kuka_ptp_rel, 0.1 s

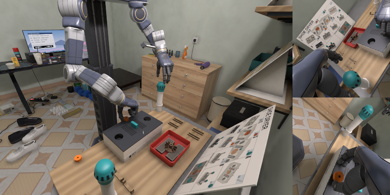R joints 45 20 -43 79 51 -94 -90, 418 -180 106, -1 0 -100, 0 100 0, 44, tips 15 17 124, 24 77 125, 7 76 125, -10 40 66, -22 40 58. L joints 60 36 -94 120 23 -78 25, 410 89 240, 0 0 -100, -91 42 0, 88, tips 15 4 125, 24 -98 126, 7 -98 125, -10 -40 66, -21 -39 59. Torso joints 764. Base. Camera 864 -536 529, -59 65 -48, 73 69 4

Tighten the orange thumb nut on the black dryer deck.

R: PTP_REL {A1 0.24, A2 -0.99, A3 -0.20, A4 0.89, A5 -0.62, A6 -0.02, A7 0.14}
R: GRIP(33.8)
